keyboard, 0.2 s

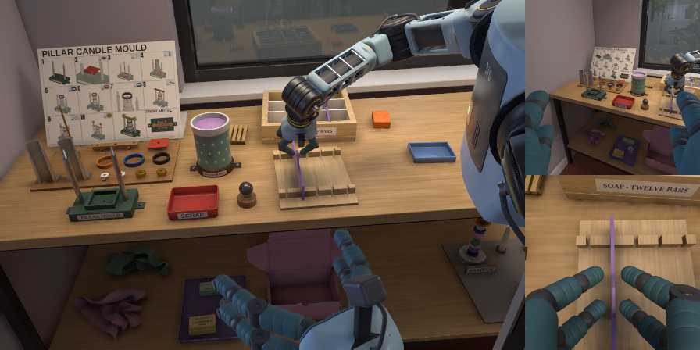R 60 582 974, -2 85 53, 100 0 5, 15, tips 19 -15 131, 19 16 131, -19 14 131, -19 -14 131. L 10 329 300, -45 8 89, 89 2 45, 112, tips 19 66 131, 19 -66 131, -19 -66 131, -19 66 131. Base. Camera 677, -3 57 82, 100 5 0

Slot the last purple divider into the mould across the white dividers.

R> f7
